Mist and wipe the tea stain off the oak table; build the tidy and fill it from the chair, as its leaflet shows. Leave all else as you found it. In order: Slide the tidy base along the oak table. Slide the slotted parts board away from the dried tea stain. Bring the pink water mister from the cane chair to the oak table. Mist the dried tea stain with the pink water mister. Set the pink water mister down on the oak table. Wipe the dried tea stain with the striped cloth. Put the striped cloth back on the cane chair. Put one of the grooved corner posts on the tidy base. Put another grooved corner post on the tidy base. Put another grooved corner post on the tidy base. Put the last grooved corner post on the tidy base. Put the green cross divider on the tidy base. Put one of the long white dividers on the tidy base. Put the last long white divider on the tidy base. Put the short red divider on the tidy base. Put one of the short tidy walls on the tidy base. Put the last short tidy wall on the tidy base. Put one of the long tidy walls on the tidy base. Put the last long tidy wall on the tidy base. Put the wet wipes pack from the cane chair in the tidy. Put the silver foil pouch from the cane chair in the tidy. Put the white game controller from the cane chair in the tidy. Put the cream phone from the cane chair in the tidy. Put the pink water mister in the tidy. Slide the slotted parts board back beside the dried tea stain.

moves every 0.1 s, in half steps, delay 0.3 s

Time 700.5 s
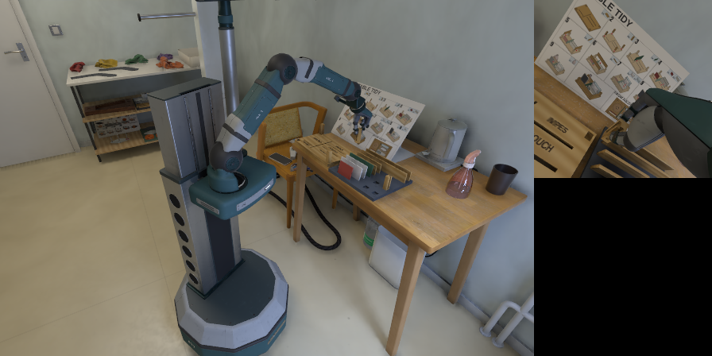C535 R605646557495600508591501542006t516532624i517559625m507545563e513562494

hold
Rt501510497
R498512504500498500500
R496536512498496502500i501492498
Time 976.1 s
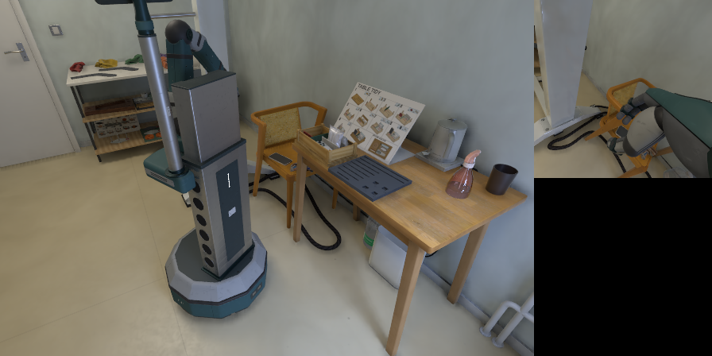C535 R447643651480596520563497577037t515521624i523572626m506572625e418542550

R502500500 B517500457
B520499450
B522499444
B524499439
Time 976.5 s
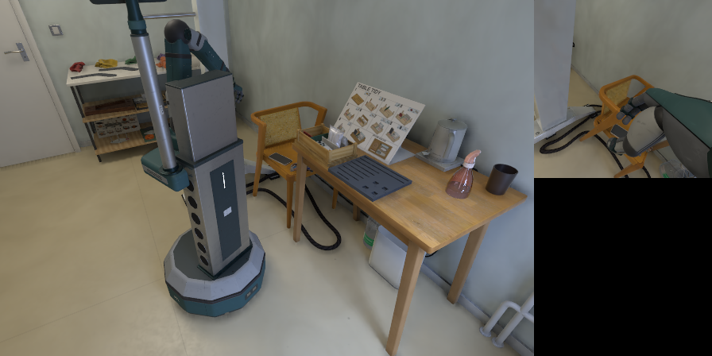C535 R455643652483596522571497571037t515521624i523572626m506572625e416542554

B526499434
B529498428
B530498423
R502500500 B531498420
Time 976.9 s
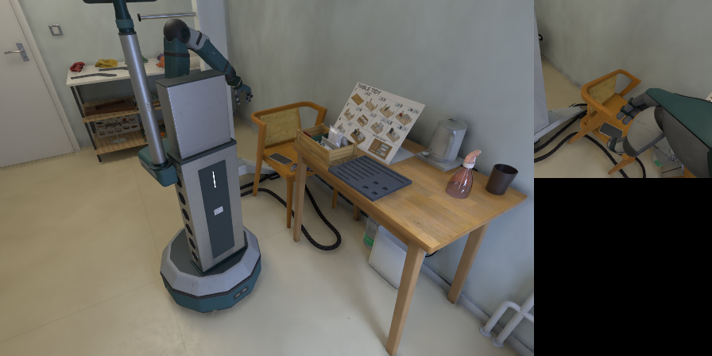C535 R468643652487596525582497558037t515521624i523572626m506572625e413542562

B533497417
B534497414
B535497413
B535497413
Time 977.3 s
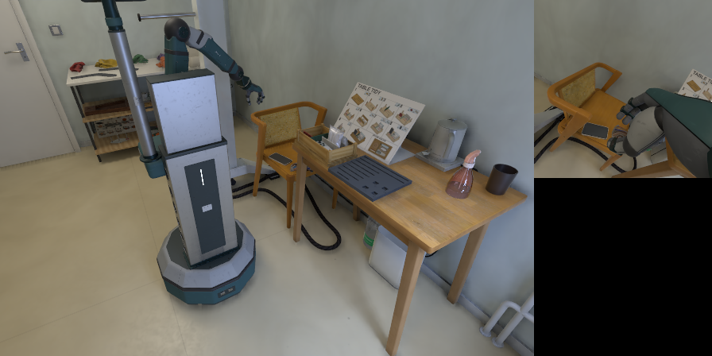C535 R486643647492596527592497538037t515521624i523572626m506572625e411542572

B535497411
B535497411
B536497412
B535497414
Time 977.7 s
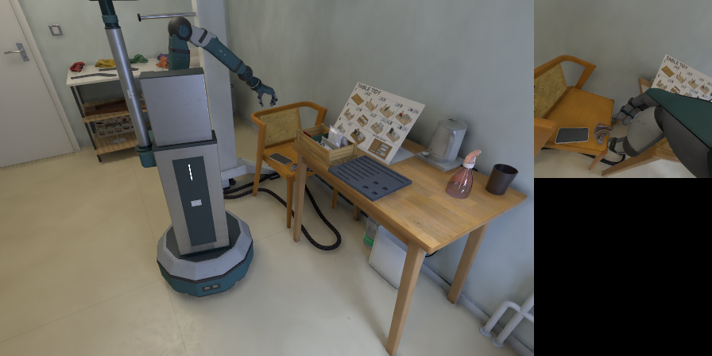C535 R503643638500596528599497513037t515521624i523572626m506572625e412542584

B534497416
B533497418
B532497422
B531497425
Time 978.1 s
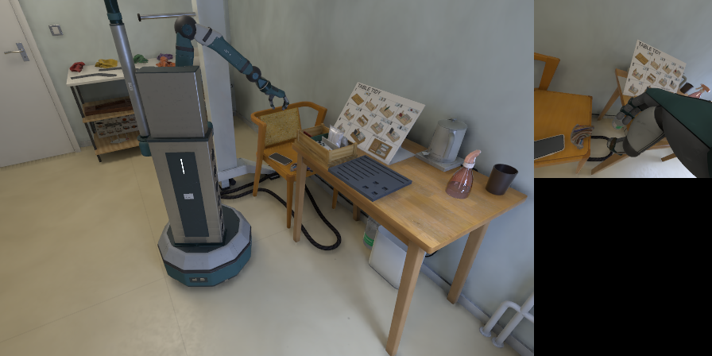C535 R518643625507596527599497488037t515521624i523572626m506572625e416542595

B529498430
B527498435
R500500500 B525498439
B523498443
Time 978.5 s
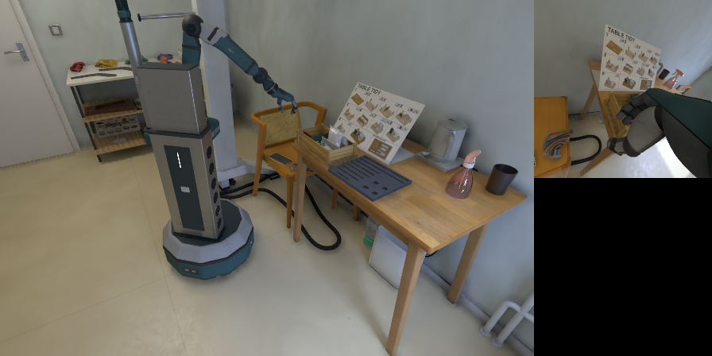C535 R527643613512596525595497468037t515521624i523572626m506572625e421542603

B520498450
B518498456
B515499463
R500500500 B513499469
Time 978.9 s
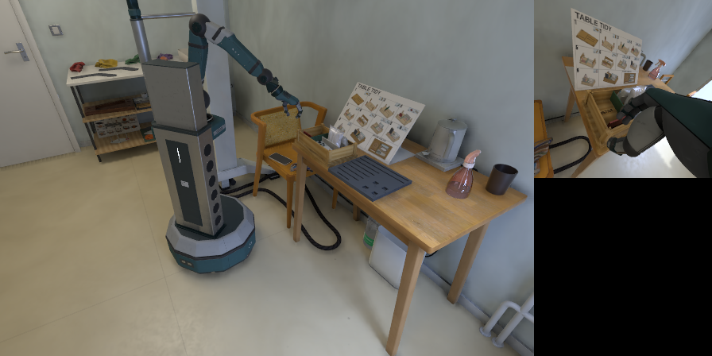C535 R533643600516596523588497452037t515521624i523572626m506572625e427542609

B510499476
B507499482
R500500502 B503499489
hold
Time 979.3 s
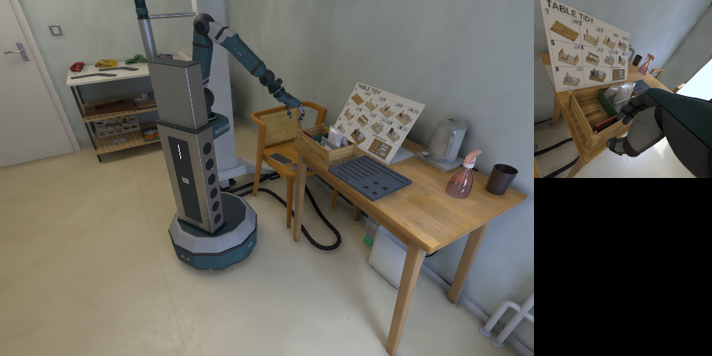C535 R535643593518596521582497444037t515521624i523572626m506572625e431542613

hold
hold
hold
R492522530520514510500t500490500i500510500m500510500 B500500500
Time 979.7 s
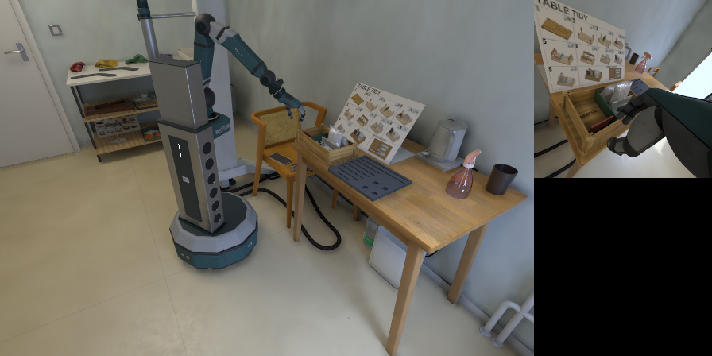C535 R535643591519596521581497442037t515521624i523572626m506572625e432542614

R485544562538528520500t500479500i500522500m500522500
R481556578544536527500t500473500i500527500m500530500
R479558580540538530500
R477558582536540532500t500487499
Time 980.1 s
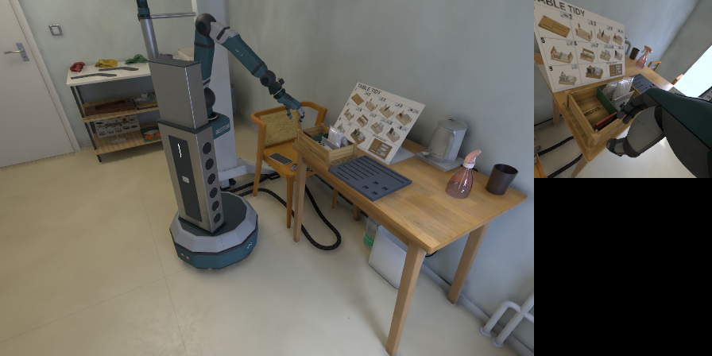C535 R534646595516594528577506436046t515516624i523578626m506578625e433542614

R473558584532542534500i500504499
R469560582526544536500i500503499
R465580592522546542500
R473568588516546540500
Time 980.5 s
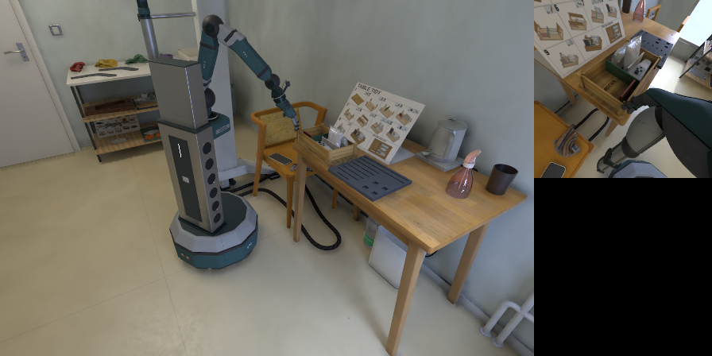C535 R530656612510586550553539424096t515491624i526601626m506604625e440544614

R473568584508544538500
R485578578502540536500
R495582574496536534500
R503584568492534530500
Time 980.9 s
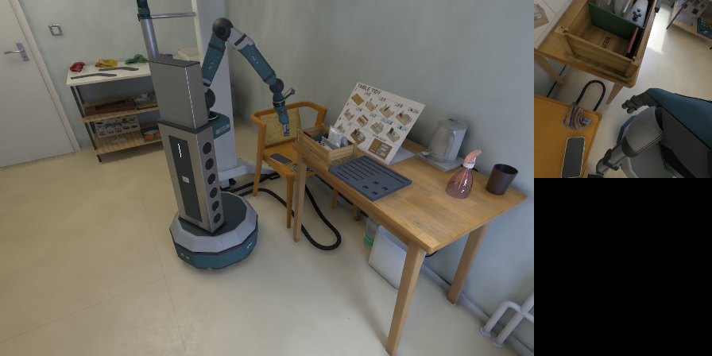C535 R522671629505580560512559421096t515490624i524604625m506604625e451547618

R509586564490532526500
R511588562486530524500
R511588562484528524500
R509588564480528522500
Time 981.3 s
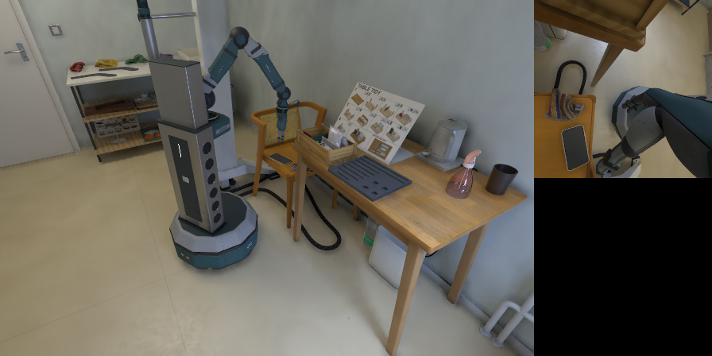C535 R521688645501582557477556420096t515490624i524604625m506604625e468557627

R507588564478526520500
R503586566474526518500
R503586566472526516500
R503586568470524514500
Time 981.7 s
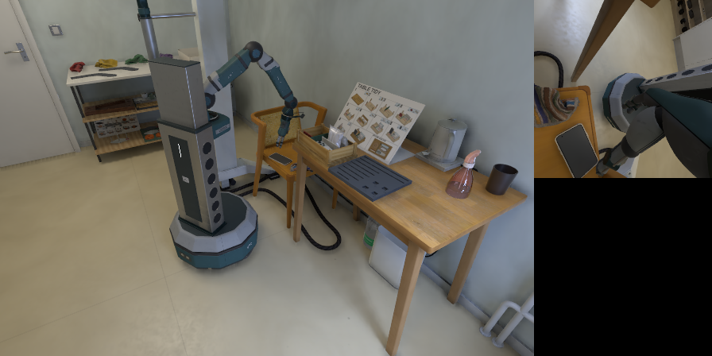C535 R523707658497589546452539421096t515490624i524604625m506604625e483575639

R501586568468522512500
R499580564468520510500
R501570556472518506500
R502544532482510502500
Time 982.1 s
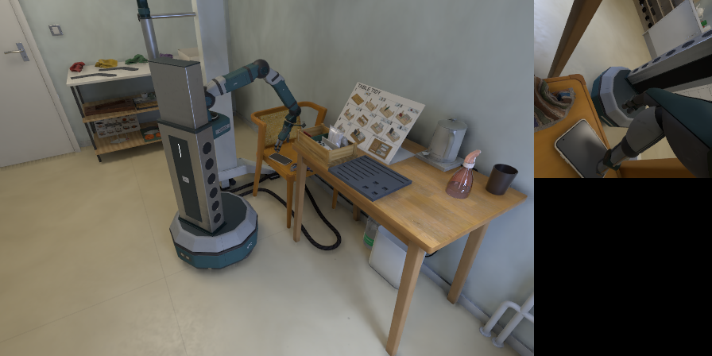C535 R523728674492597524433512427096t515490624i524604625m506604625e492606657

hold
hold
hold
hold
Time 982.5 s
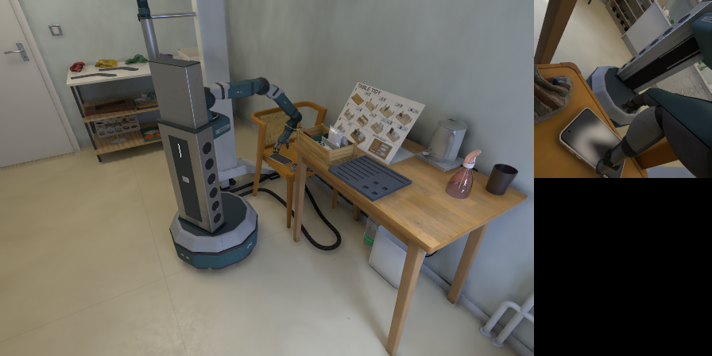C535 R522738681489599510427499432096t515490624i524604625m506604625e491625663

hold
R500498500500500500500
hold
R500500498
R500500498
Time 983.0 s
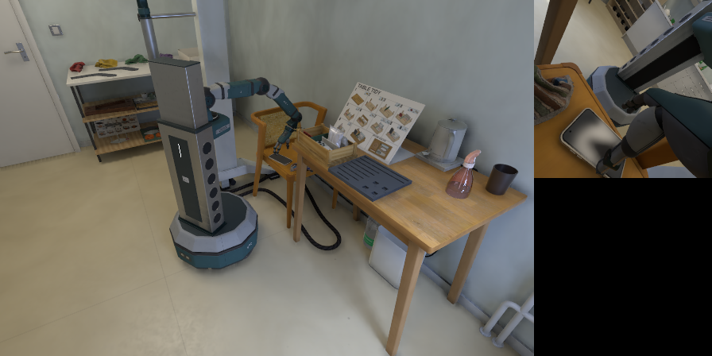C535 R523737681490599511427500432096t515490624i524604625m506604625e491625663

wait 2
R492532516500498498500
R486562528498496498500
R486574524
R496564510
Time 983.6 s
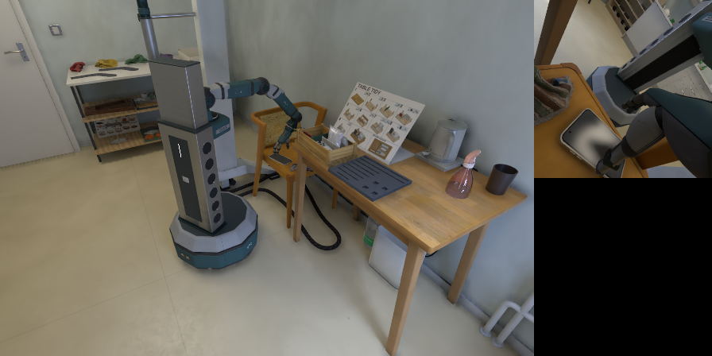C535 R523738681490599511427500432096t515490624i524604625m506604625e490627663

R500548502
R500532500
R500516500
hold
